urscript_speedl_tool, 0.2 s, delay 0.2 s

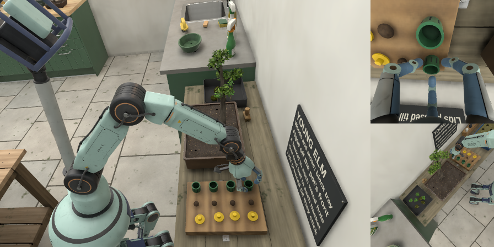R 147 849 538, 29 96 -7, 52 -10 85, 44, tips 0 -30 147, 26 15 146, -26 15 146. Base. Camera 911, -8 68 73, 99 12 0

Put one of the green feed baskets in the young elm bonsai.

speedl(in_tool([0.000, 0.000, 0.000, 0.00, 0.00, 0.00]), a=5)
rq_move(186)
set_thumb([0.000, 0.028, 0.002])
set_index([-0.027, -0.012, -0.001])
set_middle([0.021, -0.010, 0.000])
set_base([0.000, 0.000, 0.00])
